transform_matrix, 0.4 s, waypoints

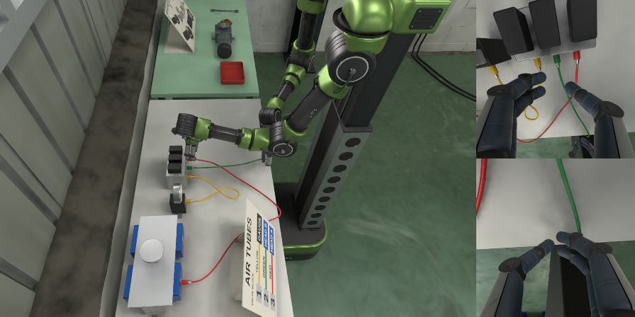R 214 70 899, 0 0 -100, 2 -100 0, 2, tips 0 -10 146, 12 9 146, -12 9 146. L 540 103 1018, 6 5 -100, -28 -96 -6, 27, tips 0 22 145, 12 -22 146, -12 -22 147. Base. Camera 447 934 2057, -7 -61 -79, -100 6 4
right matrix: 1.000 0.024 0.003 0.214 0.024 -1.000 0.000 0.070 0.003 0.000 -1.000 0.899; gripper: 0.002; thumb: 0.000 -0.010 0.146; index: 0.012 0.009 0.146; middle: -0.012 0.009 0.146
left matrix: 0.958 -0.280 0.064 0.540 -0.283 -0.958 0.048 0.103 0.048 -0.064 -0.997 1.018; gripper: 0.027; thumb: 0.000 0.022 0.145; index: 0.012 -0.022 0.146; middle: -0.012 -0.022 0.147
base: 0.000 0.000 0.000

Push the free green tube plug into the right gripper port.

right matrix: 1.000 0.024 0.003 0.215 0.024 -1.000 0.000 0.067 0.003 0.000 -1.000 0.874; gripper: 0.003; thumb: 0.000 -0.011 0.145; index: 0.012 0.010 0.146
left matrix: 0.958 -0.280 0.064 0.540 -0.283 -0.958 0.048 0.103 0.047 -0.064 -0.997 1.018
